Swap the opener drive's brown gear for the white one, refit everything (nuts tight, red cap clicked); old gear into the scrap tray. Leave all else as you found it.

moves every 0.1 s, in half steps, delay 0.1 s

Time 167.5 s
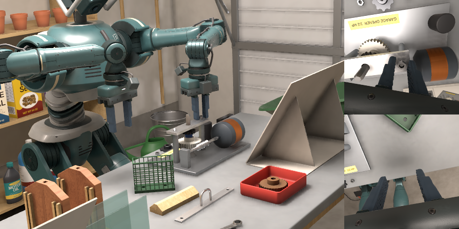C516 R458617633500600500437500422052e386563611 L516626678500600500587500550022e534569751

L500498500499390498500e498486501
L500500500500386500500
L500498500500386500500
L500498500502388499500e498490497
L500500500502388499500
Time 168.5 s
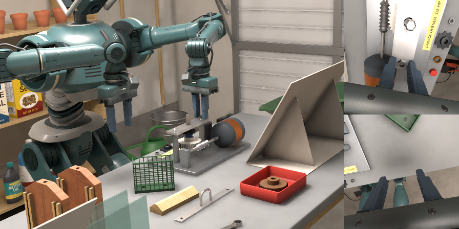C516 R458617633500600500437500422052e386563611 L516625678500600500422500563021e534564750

L500502500500540500500
L500502500501588502500e500502500
L500502500501610502500
L500502500500616500500
L500502500500616500500
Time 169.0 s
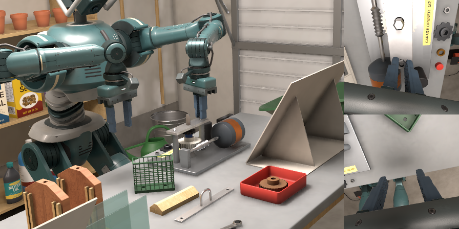C516 R458617633500600500437500422052e386563611 L516625678500600501453499588012e534565750

L500502500501616502500e501506502
L500502500501614502500
L500502500501614502500
L500502500501616502500
L500502500500608503510e501506502
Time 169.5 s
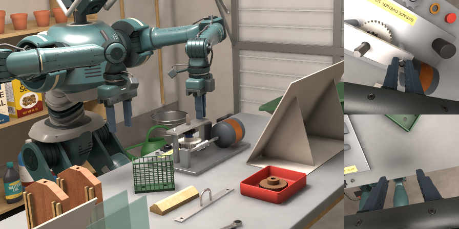C516 R458617633500600500437500422052e386563611 L516625678500600501553499585012e534567750

L500502500498566501509
L500500500500516500500
L500500500500458500500
L500500500500416500500
L500500500499396498500e500492503
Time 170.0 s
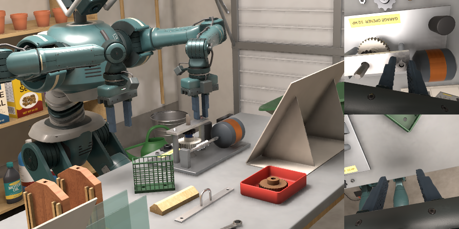C516 R458617633500600500437500422052e386563611 L516625678500600501581500559021e534568750

L500498500499394498500
L500498500500394500500e498488497
R500500500 L500500500500394500500
L500500500500394500500
L500500500500394500500e498490497
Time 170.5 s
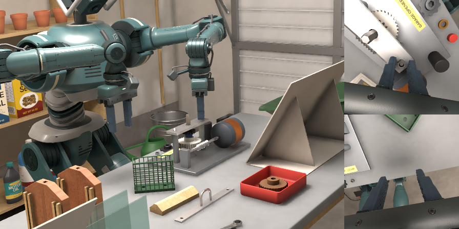C516 R458617633500600500437500422052e386563611 L516625678500600500499500600021e534566751

L500500500500392500500
L500500500502392499500
L500500500502394499500e497488500
L500500500500394500500
L500500500499394498500
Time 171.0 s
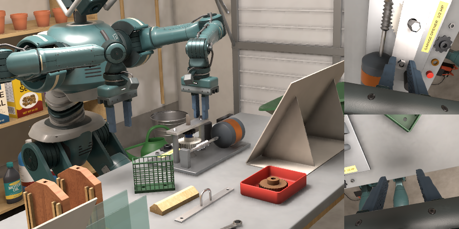C516 R458617633500600500437500422052e386563611 L516625678500600501417499555021e534564750

L500500500499394498500e497488500
L500500500500394500500
L500500500500400500479
L500500500500434500500
L500500500500472500500
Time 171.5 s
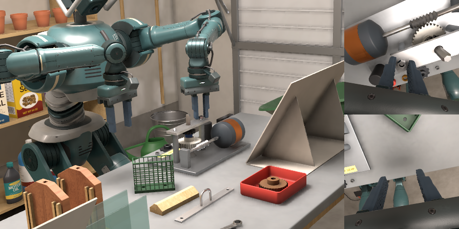C516 R458617633500600500437500422052e386563611 L516625678500600500407500464021e533562750

hold
hold
hold
hold
L500500500500546500500e500498500
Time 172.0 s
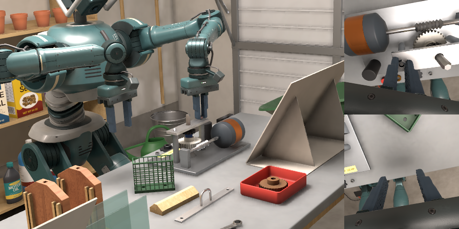C516 R458617633500600500437500422052e386563611 L516625678500600500412500453013e533561750

L500500500500592500500
L500500500500614500500
L500500500500614500500e502510499
L500500500500614500500
L500500500501616502500
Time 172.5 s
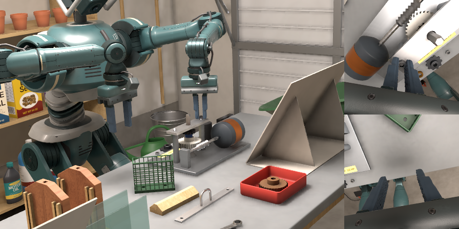C516 R458617633500600500437500422052e386563611 L516625678500600500403500524012e534563750

L500500500501616502500e502510499
L500500500500614500500
L500500500500614500500e501506502
L500500500501616502500
L500500500501616502500e501506502
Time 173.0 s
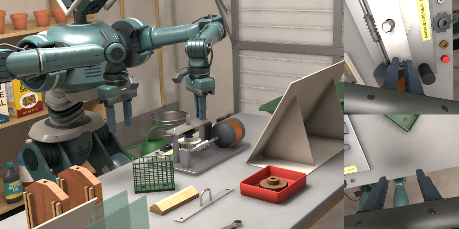C516 R458617633500600500437500422052e386563611 L516625678500600500472500596012e534566750

L500500500501614502500
L500500500500614500500
L500500500498616501500e501504502
L500500500500616503500
L500500500501608502510
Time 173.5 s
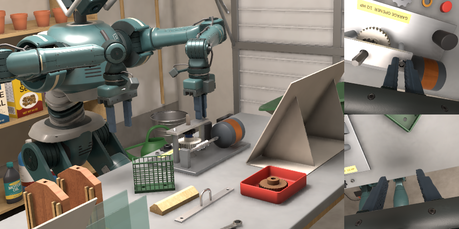C516 R458617633500600500437500422052e386563611 L516625678500600500570500572012e534568750

L500500500500566500509
L500500500500514500500
L501500502500456500500
L500500500500412500500e500492503
L500500500500390500500
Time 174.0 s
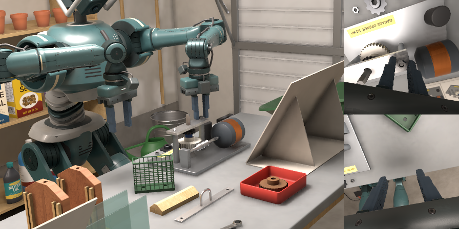C516 R458617633500600500437500422052e386563611 L516625678500600501591500542021e534569750

L500500500499386498500e500490503
L500500500499386498500
L500500500500386500500e498488497
L500500500500386500500
L500500500500386500500
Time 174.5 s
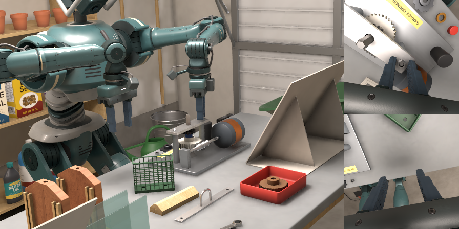C516 R458617633500600500437500422052e386563611 L516625678500600500512500599021e534567751

L500500500500386500500e498490497
L500500500500384500500
L500500500502386499500
L500500500502386499500e497488500
L500500500499386498500
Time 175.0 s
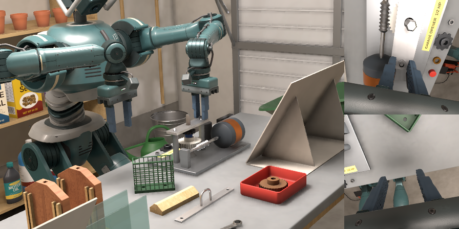C516 R458617633500600500437500422052e386563611 L516625678500600500420499561021e534565751

L500500500499386498500
L500500500500386500500e497488500
L500500500500386500500
L500498500500386500500
L500500500500386500500e496486498
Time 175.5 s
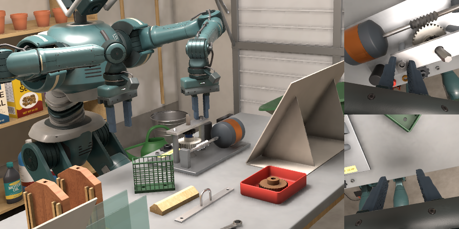C516 R458617633500600500437500422052e386563611 L516625678500600500407500462021e533561750

L500500500500386500500
L500500500499394498479
L500500500500430500500
L500500500500470500500
hold
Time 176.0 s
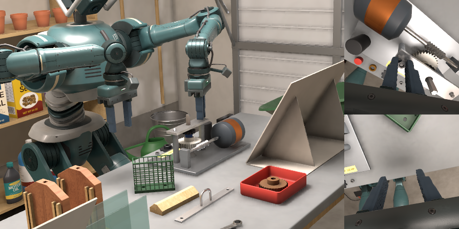C516 R458617633500600500437500422052e386563611 L516625678500600500473500404014e532559750

hold
L500500500500546500500e500498500
L500500500500594500500
L500500500500614500500
L500500500501614502500e503512500
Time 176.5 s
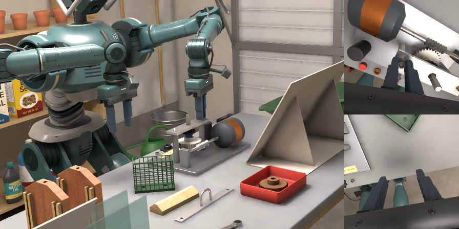C516 R458617633500600500437500422052e386563611 L516625678500600500446500416012e533559750

L498500501501614502500
L498500501500616500500
L501500502500616500500e503512500
L501500502501616502500
L501500502501614502500e502510499
